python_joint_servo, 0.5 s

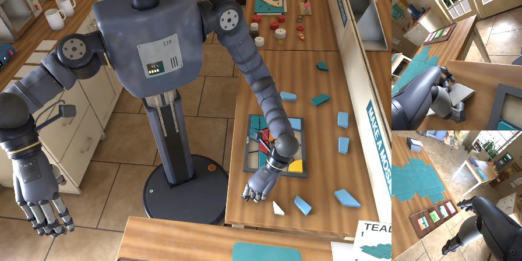R joints 59 68 -27 120 -110 97 -142, 481 -337 405, 0 0 -100, 100 0 0, 96, tips 15 -12 123, 21 106 124, 4 106 125, -13 107 122, -28 104 102. L joints 8 25 -16 97 57 -75 -56, 448 167 7, 0 -1 -100, -31 95 -1, 34, tips 15 -13 110, 15 -81 111, 6 -43 74, -10 -40 66, -21 -39 60. Torso joints 835. Base. Camera 882 -132 978, -62 17 -76, 36 93 -9
right.servo_j([1.029, 1.187, -0.477, 2.097, -1.911, 1.692, -2.474])
right.gripper.move(0.096)
right.move_thumb(0.015, -0.012, 0.123)
right.move_index(0.021, 0.106, 0.124)
right.move_middle(0.004, 0.106, 0.125)
right.move_ring(-0.013, 0.107, 0.122)
right.move_little(-0.028, 0.104, 0.102)
left.servo_j([0.143, 0.433, -0.283, 1.690, 0.996, -1.316, -0.975])
left.gripper.move(0.034)
left.move_thumb(0.015, -0.013, 0.110)
left.move_index(0.015, -0.081, 0.111)
left.move_middle(0.006, -0.043, 0.074)
left.move_ring(-0.010, -0.040, 0.066)
left.move_little(-0.021, -0.039, 0.060)
torso.move(0.835)
base.move(0.000, 0.000, 0.000)

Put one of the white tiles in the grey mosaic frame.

left.servo_j([0.136, 0.431, -0.285, 1.676, 0.995, -1.300, -0.989])
left.gripper.move(0.012)
left.move_thumb(0.016, -0.023, 0.106)
left.move_index(0.017, -0.070, 0.106)
left.move_middle(0.006, -0.043, 0.071)
left.move_ring(-0.010, -0.040, 0.063)
left.move_little(-0.020, -0.039, 0.057)
